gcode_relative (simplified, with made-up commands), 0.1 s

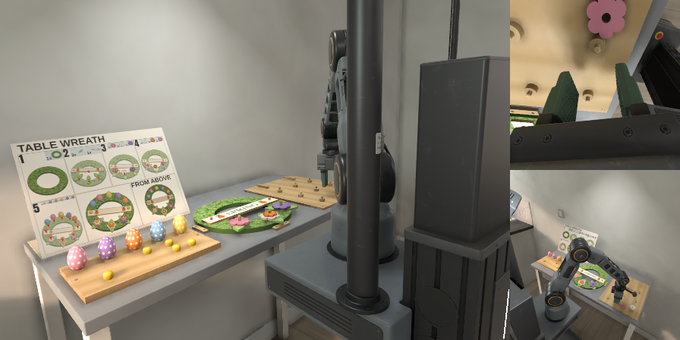R 361 -259 49, 0 0 -100, -90 -43 0, 46. Base. Camera -385 625 347, 78 -58 -21, -61 -79 -6

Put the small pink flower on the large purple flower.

G91 G1 X1.6 Y-15.9 Z-0.7 A0.5 B0.0 C-1.7 S45.8
